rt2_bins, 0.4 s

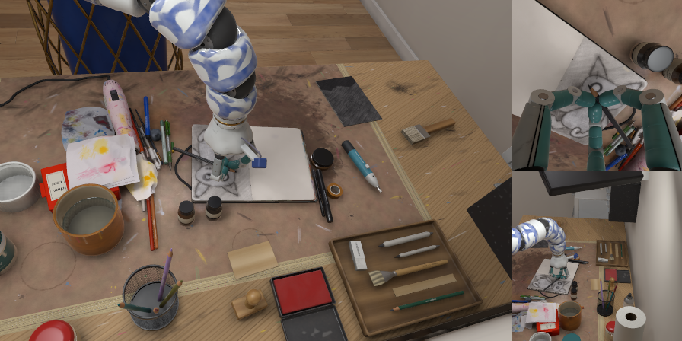R 525 211 53, 4 5 -100, -10 -99 -5, 4, tips 0 -11 131, 11 6 131, -7 2 131. Camera 925 65 662, -51 28 -81, 25 95 16

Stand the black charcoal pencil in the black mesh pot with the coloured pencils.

0 152 106 165 164 115 167 255 128 128 128 128 128 128 128 128 128
